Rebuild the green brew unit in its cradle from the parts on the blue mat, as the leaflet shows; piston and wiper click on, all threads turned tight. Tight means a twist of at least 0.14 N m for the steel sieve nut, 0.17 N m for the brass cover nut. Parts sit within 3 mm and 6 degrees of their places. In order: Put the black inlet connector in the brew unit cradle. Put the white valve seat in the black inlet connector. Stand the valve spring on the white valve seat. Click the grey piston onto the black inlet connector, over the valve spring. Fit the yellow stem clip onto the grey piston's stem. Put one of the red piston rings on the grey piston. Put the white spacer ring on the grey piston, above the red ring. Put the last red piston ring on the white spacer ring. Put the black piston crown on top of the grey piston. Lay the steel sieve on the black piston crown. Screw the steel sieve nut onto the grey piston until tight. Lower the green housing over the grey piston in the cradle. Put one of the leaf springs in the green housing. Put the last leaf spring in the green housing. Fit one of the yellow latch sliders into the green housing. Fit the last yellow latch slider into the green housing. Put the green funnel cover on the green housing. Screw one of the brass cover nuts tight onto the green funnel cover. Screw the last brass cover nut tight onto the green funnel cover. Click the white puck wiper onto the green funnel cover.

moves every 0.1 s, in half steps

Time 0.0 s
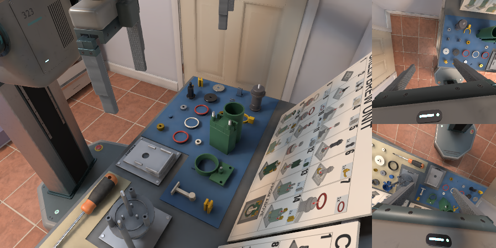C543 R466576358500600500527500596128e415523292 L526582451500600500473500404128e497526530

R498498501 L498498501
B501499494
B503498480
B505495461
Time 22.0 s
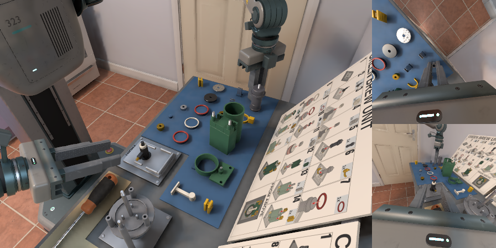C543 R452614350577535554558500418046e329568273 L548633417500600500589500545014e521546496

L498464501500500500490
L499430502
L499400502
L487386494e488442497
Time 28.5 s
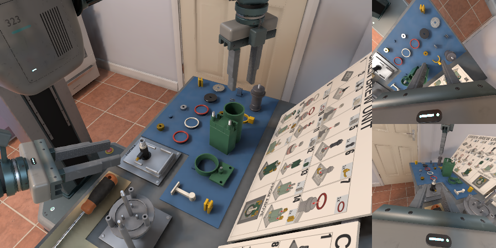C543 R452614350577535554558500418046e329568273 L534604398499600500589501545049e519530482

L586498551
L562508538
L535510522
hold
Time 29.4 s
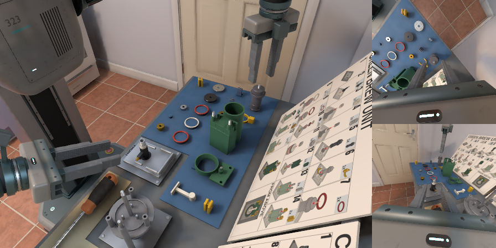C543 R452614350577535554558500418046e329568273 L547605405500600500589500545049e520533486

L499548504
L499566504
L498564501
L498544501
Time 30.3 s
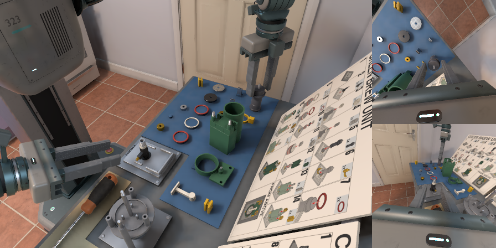C543 R452614350577535554558500418046e329568273 L547617405500600500589500545049e521539486

hold
hold
L499494504
L499474504
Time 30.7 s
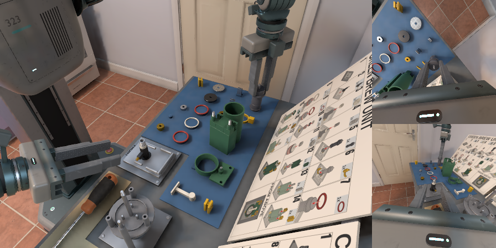C543 R452614350577535554558500418046e329568273 L547617405500600500589500545033e521539486

L494454500500502500500
L465442482500514500500e492466485
L433446465500528500500
L402458448500542500500
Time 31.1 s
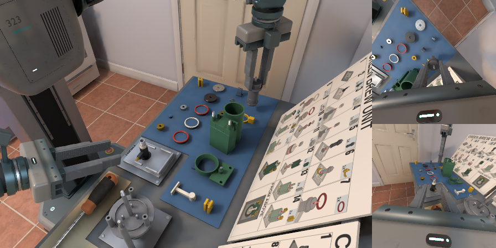C543 R452614350577535554558500418046e329568273 L541609402500600500593500536033e520534485

L388468440500548500500
L380474438500550500500
L380476438500550500500
L378476437499552502500e489478433
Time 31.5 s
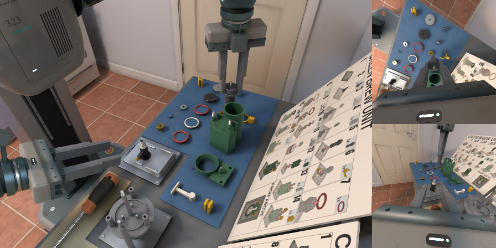C543 R452614350577535554558500418046e329568273 L524605392501600500599499512033e519530477

L379476435499552502500
L379476435499552502500
L379478435499552502500
L380478438500550500500
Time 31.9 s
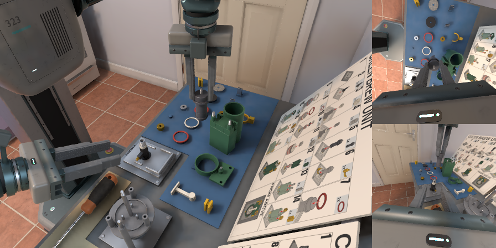C543 R452614350577535554558500418046e329568273 L504601381501600500598500482033e517527465

L378476437500550500500
L378476437500550500500e469482409
L380476438499552502500e465484407
L384478439499550502500
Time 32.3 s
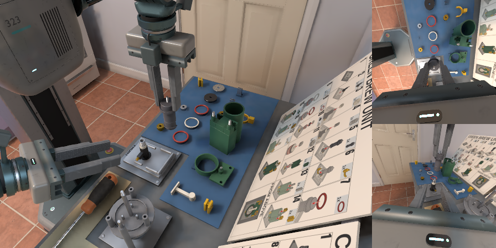C543 R452614350577535554558500418046e329568273 L482597368501600500587500451033e512523450

L393480444499546502500
L411490455499538502500
L434500469500528500500
L463504484
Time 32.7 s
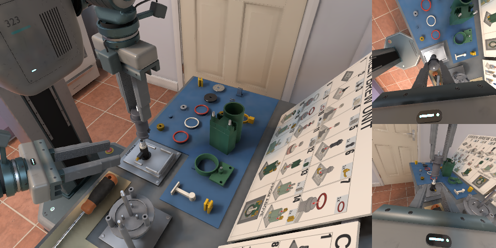C543 R452614349577534554558500418046e329568273 L467596361500600501575500433033e506522437

L483502493
L496500501498502501500
hold
L499498504
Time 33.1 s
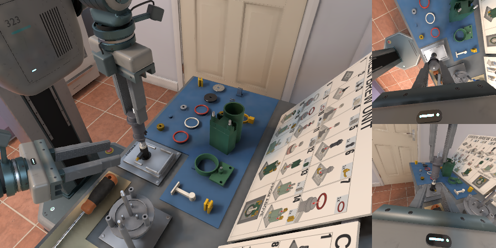C543 R452614350577535554558500418046e329568273 L466596360500600500573500432033e506523435

hold
hold
L499498502500536500500
L499498502500572500500
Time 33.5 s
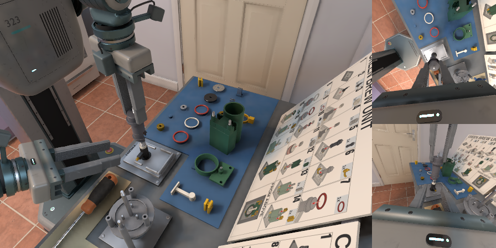C543 R452614349577535554558500418046e329568273 L466596360500600500571500430033e506523435

L499500504500600500500e508528494
L499500504500608500500
L499498504501610498500
L499498504501610498500
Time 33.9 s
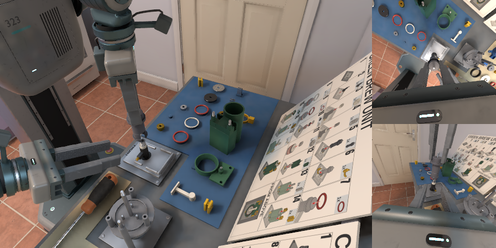C543 R452614349577535554558500418046e329568273 L466596360500600500511500401033e507528435

L499498502500612500500
L499500502500612500500
L499500502500612500500e506530493
L499498504500610500500
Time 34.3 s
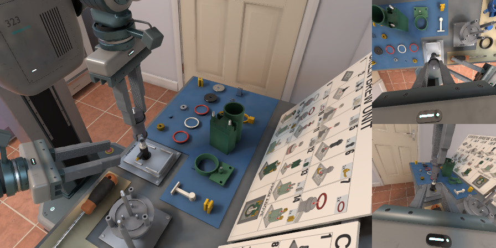C543 R452614349577535554558500418046e329568273 L466597360500600500457500410033e509533434

L499498504501610498500
L499498504501606498500
L499498502500576500500
L499500502500542500500
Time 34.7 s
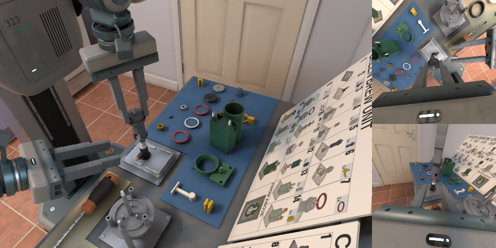C543 R452614349577535554558500418046e329568273 L466597360500600500414500450033e509537433

L499498502
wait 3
L499498504
hold
L498498506
hold
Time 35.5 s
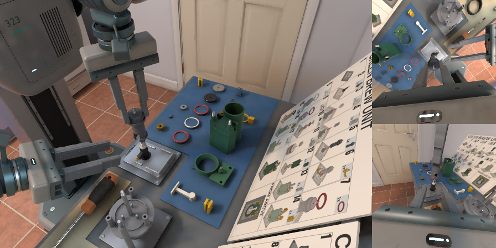C543 R452614349577535554558500418046e329568273 L466597360500600500411500455033e509538433

hold
hold
L499520502500504500500
L499542502500506500500
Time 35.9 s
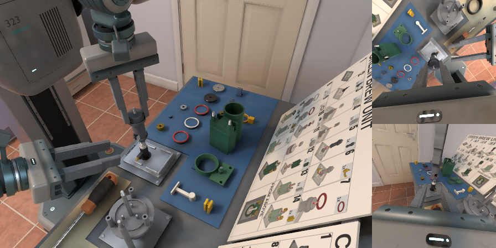C543 R452614350577535554558500418046e329568273 L466597360500600500410500456033e509538433

L499558504500508500500e507536498
L501556502498508499500e506532500
L501544504
L499530502
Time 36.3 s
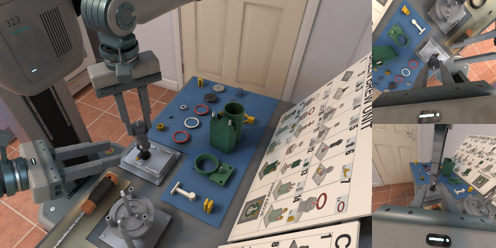C543 R452614350577535554558500418046e329568273 L466607360500600500408500460033e511543433

L499516504
hold
hold
hold
L499510502
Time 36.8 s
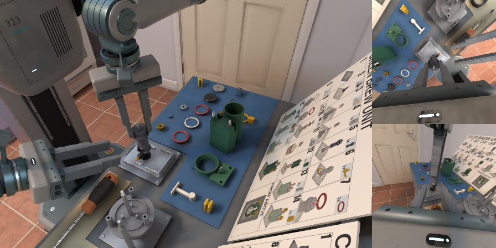C543 R452614349577535554558500418046e329568273 L466609360500600500408500460033e511545433

L499522502
L499530502
L499528502
L499526504
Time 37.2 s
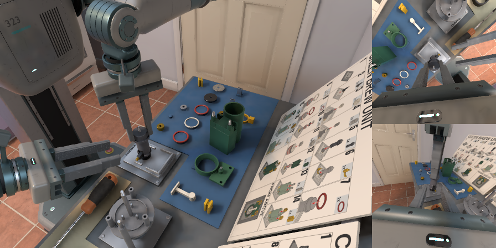C543 R452614350577535554558500418046e329568273 L466612360500600499408500460033e511546433

L499532504
L501534504
L501532504504502501500
L499526502
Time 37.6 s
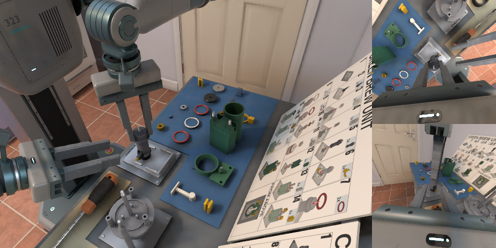C543 R452614350577535554558500418046e329568273 L466612360500600498408500460033e511547433

L499518502
L499512504
L499504504
hold
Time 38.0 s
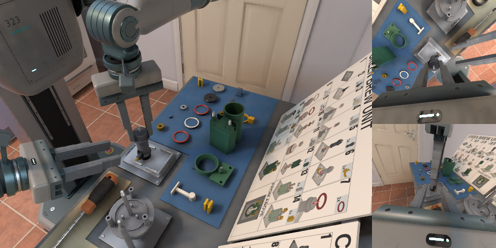C543 R452614350577535554558500418046e329568273 L467612360500600499408499461033e511547433

hold
hold
L497500503
L497498503
L497504503
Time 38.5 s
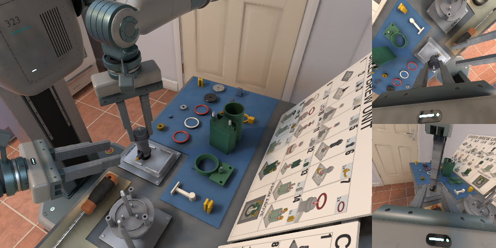C543 R452614350577535554558500418046e329568273 L467612360500600500408500461033e511547433

L499514504
L499520504
L499526504
L499532504
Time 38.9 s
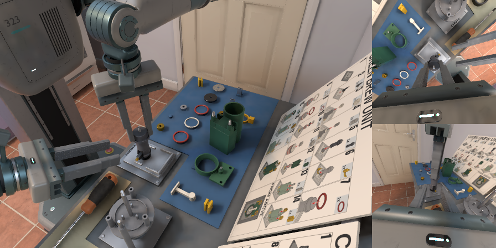C543 R452613350577534554558500418046e329568273 L466612360500600499408500461033e511547433

L499538504
hold
hold
L499530502
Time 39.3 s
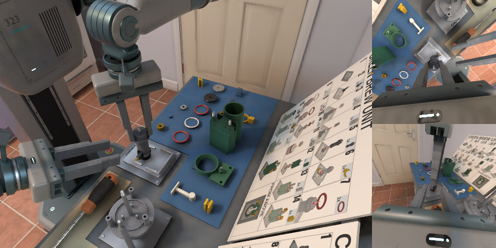C543 R452614350577535554558500418046e329568273 L466612360500600499408499460033e511547433

L499520502
L499512504
L499504504
L499502504
